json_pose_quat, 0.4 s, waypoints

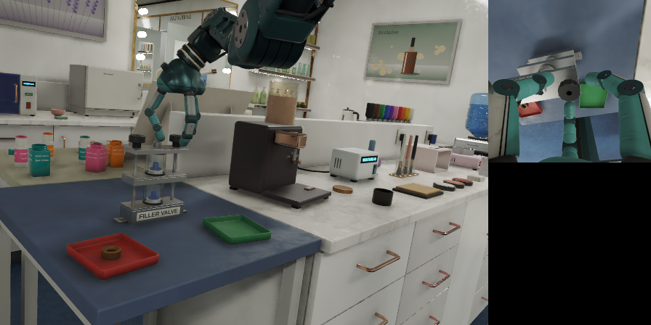R 465 -414 1052, 0 0 -100, -95 -32 0, 50, tips 0 -33 152, 29 17 152, -29 17 152. Camera 104 344 1160, 26 -95 -18, -95 -28 11
{"arm": {"position": [0.465, -0.414, 1.052], "rotation": [0.002, -0.814, 0.581, -0.001], "gripper": 0.050, "thumb": [0.000, -0.033, 0.152], "index": [0.029, 0.017, 0.152], "middle": [-0.029, 0.017, 0.152]}}

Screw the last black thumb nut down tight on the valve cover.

{"arm": {"position": [0.465, -0.412, 1.052], "thumb": [0.000, -0.034, 0.152]}}
